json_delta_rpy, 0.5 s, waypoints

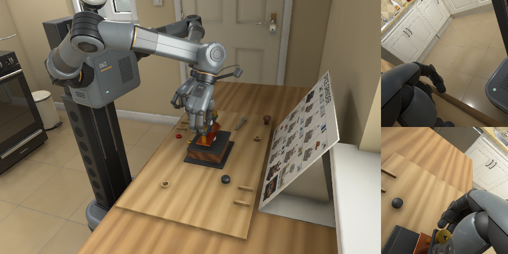R 617 -129 152, -2 13 -99, -3 -99 -13, 26, tips 16 26 123, 25 68 124, 6 68 125, -14 43 56. L 379 120 51, 0 1 -100, 33 94 1, 30, tips 17 -15 108, 27 -78 109, 6 -44 74, -13 -40 66. Base. Camera 1004 -777 610, -48 71 -52, 85 53 -7

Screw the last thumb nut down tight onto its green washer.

{"right": {"position": {"x": -3.0, "y": -0.1, "z": -0.6}, "rotation": {"roll": -2.9, "pitch": -7.9, "yaw": 65.3}, "grip": 0.30, "thumb": {"thumb_x": 0.0, "thumb_y": -1.1, "thumb_z": 0.0}, "index": {"index_x": 0.0, "index_y": 1.3, "index_z": -0.1}, "middle": {"middle_x": 0.0, "middle_y": 1.3, "middle_z": -0.9}, "ring": {"ring_x": 0.1, "ring_y": -1.6, "ring_z": 6.3}}, "left": {"position": {"x": 0.1, "y": -0.4, "z": 0.2}, "rotation": {"roll": 0.1, "pitch": 0.0, "yaw": 0.0}, "thumb": {"thumb_x": 0.0, "thumb_y": 0.5, "thumb_z": 0.5}, "index": {"index_x": -0.3, "index_y": -0.1, "index_z": -0.1}, "middle": {"middle_x": 0.0, "middle_y": 0.0, "middle_z": 0.1}, "ring": {"ring_x": -0.2, "ring_y": 0.0, "ring_z": -0.2}}, "base": {"forward": -0.1, "left": 0.0, "turn_left": 0.0}}
